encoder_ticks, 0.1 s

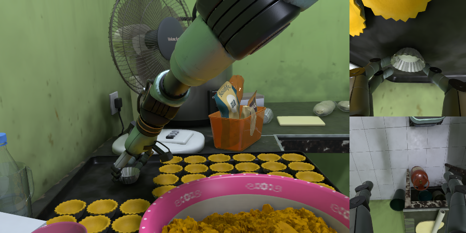R joints 27 0 88 0 -115 -90, 544 -237 981, 0 0 -100, 0 100 0, 126, tips 0 -75 146, 12 74 147, -12 74 147. L joints -8 54 58 33 -36 -30, 380 774 855, 31 50 -81, -91 40 -10, 55, tips 0 37 145, 12 -37 146, -12 -35 147. Torso joints 834. Camera -350 526 1158, 96 16 -22, 15 -99 -5
2356,2048,3045,2048,743,1023,126,0,-75,146,12,74,147,-12,74,147,1956,2665,2704,2423,1639,1701,55,0,37,145,12,-37,146,-12,-35,147,834

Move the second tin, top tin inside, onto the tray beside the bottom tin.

2356,2048,3045,2048,743,1023,126,0,-75,146,12,74,147,-12,74,147,1966,2655,2691,2414,1645,1695,52,0,34,145,12,-34,146,-12,-35,147,834
